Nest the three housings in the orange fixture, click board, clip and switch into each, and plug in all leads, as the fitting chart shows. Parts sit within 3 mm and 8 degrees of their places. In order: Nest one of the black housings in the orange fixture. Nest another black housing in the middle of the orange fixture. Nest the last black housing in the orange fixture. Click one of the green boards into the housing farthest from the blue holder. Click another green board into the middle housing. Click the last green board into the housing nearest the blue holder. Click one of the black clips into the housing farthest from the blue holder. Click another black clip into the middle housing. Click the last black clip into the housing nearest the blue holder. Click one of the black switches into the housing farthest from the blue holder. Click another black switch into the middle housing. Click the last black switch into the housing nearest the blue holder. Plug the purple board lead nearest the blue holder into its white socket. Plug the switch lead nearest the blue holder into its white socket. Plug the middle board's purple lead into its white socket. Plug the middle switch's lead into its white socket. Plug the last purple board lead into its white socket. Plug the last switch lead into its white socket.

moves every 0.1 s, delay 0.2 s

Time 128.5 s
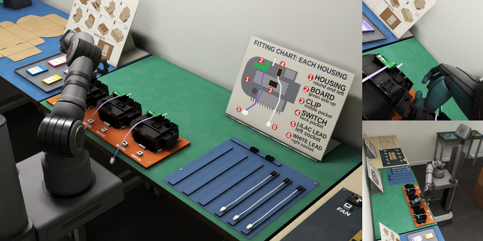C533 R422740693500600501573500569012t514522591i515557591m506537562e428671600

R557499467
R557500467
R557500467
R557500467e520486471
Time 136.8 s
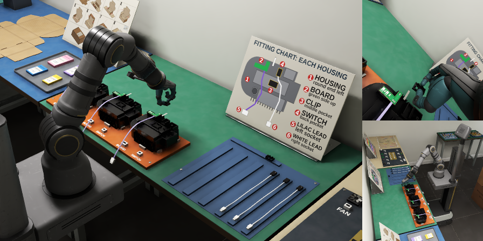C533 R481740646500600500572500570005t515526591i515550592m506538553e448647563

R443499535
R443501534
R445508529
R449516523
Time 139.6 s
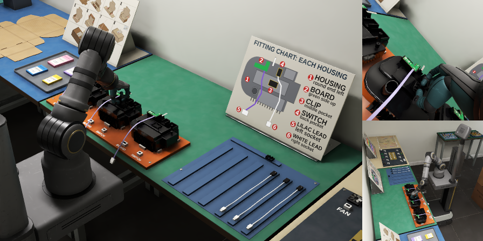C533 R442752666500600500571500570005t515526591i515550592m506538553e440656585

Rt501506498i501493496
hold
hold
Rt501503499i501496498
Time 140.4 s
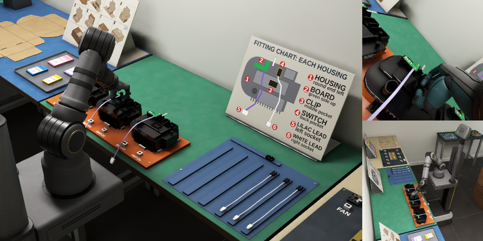C533 R442752666500600500571500570006t515525591i515550592m506538553e440657585

Ri500504500m500500501
Rt499500500i499503500m500499504
Rm500500505
R500497499m500500505e503500499
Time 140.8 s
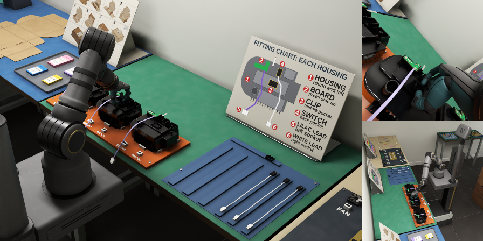C533 R442753666500600500571500570010t515523591i515553592m506538553e440657585

R500492499t500501500m500500505
R500491499t500505500i501494500m500499505
R500493499
Ri501494500
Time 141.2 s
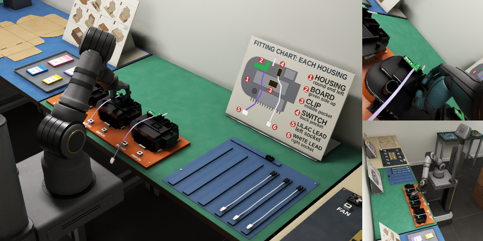C533 R442752666500600500571500570009t514524591i514554592m506537559e440657585

Rt500502500i500494500
Ri500494499
Rt500502500i501495499
Rt500504500
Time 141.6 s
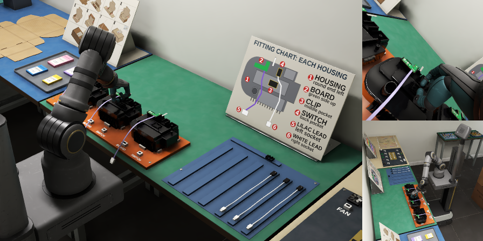C533 R442750666500600500571500570001t514528591i515547592m506536563e440656584

Rt500504500
Rt500505500
Rt500505500
Rt500501499i500498499
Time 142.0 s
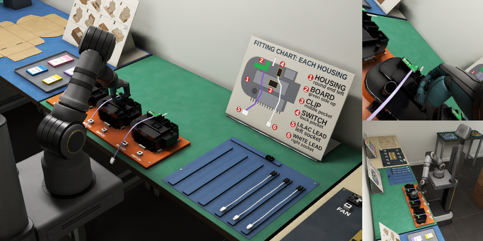C533 R442750666500600500571500570000t514532591i516543592m506536563e440656584

Rt500502498i500497498m500500498
Rt501502498m500500497
hold
R501501500m500500497
R502504500
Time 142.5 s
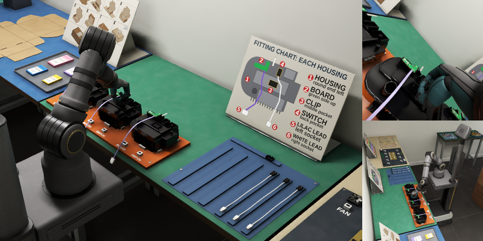C533 R442750666500600500571500570000t514533591i516542591m506537561e440656584

R503507501m500500498
R502509500
R501509500
R501510499
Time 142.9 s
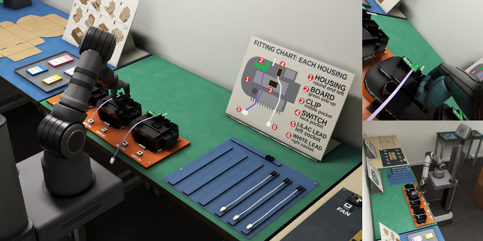C533 R442751666500600500571500570000t515533591i516542591m506537558e440657585

R501511499t501504498i501496498
Rt501506498i501494498m500500498
hold
Rm500500497
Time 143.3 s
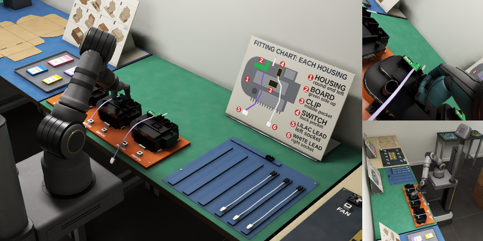C533 R442753666500600501571499570000t515534589i516542590m506537558e440657586

hold
hold
R500499499t501505499i501496499
R502488498t500502500i499500500m500500503
R512472494t500493501i499509501m499499506
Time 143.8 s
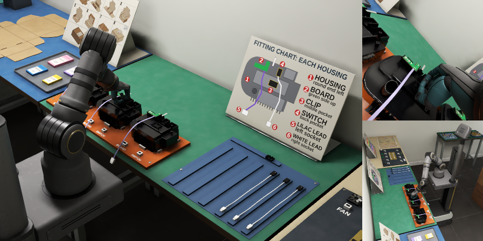C533 R442753666500600501571499570000t515534589i517542590m506537554e440657586

R525460487t499487501i497516501m499500507
R540464479
R551476474m500500502
R558488471499501500500t500497500m500500501e511489472
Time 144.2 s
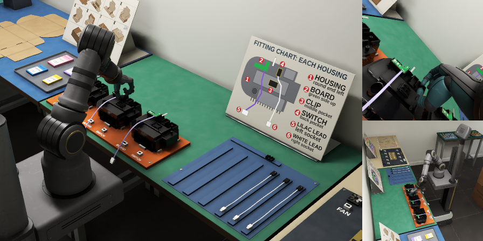C533 R447743663500600500571500570006t514526591i515553592m505536561e440653580

R560495470e513493475
R560499470
R560500470
R560500470
